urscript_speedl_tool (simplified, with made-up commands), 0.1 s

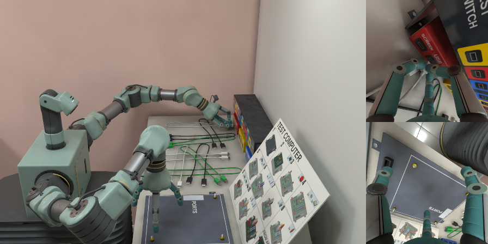R -81 722 960, 0 100 0, -2 0 100, 142, tips 0 -82 147, 71 41 147, -71 41 147. L 221 777 1711, 80 61 -3, 60 -80 -3, 5, tips 0 5 141, 13 -3 144, -13 0 143. Base. Camera 805, 0 41 91, 100 0 0

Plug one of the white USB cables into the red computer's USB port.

right: speedl(in_tool([0.003, -0.001, -0.001, 0.00, 0.00, 0.00]), a=5)
right: rq_move(0)
right: set_thumb([0.000, 0.000, 0.000])
right: set_index([0.000, 0.000, 0.000])
right: set_middle([0.000, 0.000, 0.000])
left: speedl(in_tool([0.003, 0.005, 0.006, 0.00, 0.00, 0.00]), a=5)
left: rq_move(240)
left: set_thumb([0.000, 0.000, 0.000])
left: set_index([0.000, 0.000, 0.000])
left: set_middle([0.000, 0.000, 0.000])
set_base([0.000, 0.000, 0.00])
